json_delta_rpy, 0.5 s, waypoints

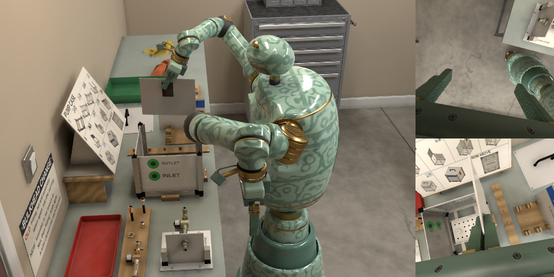R 465 -248 364, 48 -5 -88, -11 -99 0, 3. L 228 579 386, 0 0 -100, 0 -100 0, 110. Base. Camera 361 1513 1187, -3 -85 -52, -100 5 -3

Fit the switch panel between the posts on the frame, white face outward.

{"right": {"position": {"x": 0.9, "y": 4.8, "z": -18.8}, "rotation": {"roll": 0.0, "pitch": 0.3, "yaw": 4.8}, "grip": 0.00}, "left": {"position": {"x": -0.1, "y": 0.0, "z": 0.0}}}
